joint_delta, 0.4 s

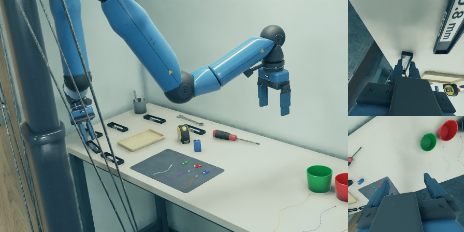R joints 12 21 93 0 -115 -12, 541 -310 1061, 0 0 -100, 0 -100 0, 94. L joints 79 -9 83 7 -105 13, 135 376 833, 2 -51 -86, 100 4 0, 21. Torso joints 845. Base. Camera -414 -1485 1654, 42 83 -37, 87 -48 -9

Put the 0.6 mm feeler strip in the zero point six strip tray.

L479493577501456529500 B500500500
